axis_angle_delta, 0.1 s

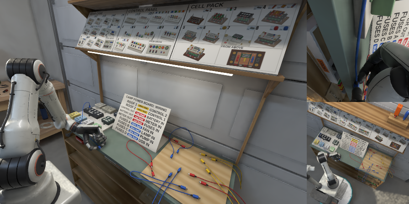R 426 88 7, -17 -82 -54, 98 -21 1, 1, tips 24 50 154, 25 83 157, 9 62 105, -14 57 94, -31 55 84. Base. Camera 11 -547 662, 78 48 -40, 55 -83 6

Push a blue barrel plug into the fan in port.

position: -0.1 0.0 -0.1; rotation: 0.01 0.98 -0.20 0.1; gripper: 0.0; thumb: 0.0 0.1 0.0; index: 0.1 -0.5 -0.1; middle: 0.0 0.0 0.0; ring: 0.0 0.0 -0.1; little: 0.0 0.0 0.0
base: 0.0 0.0 0.0
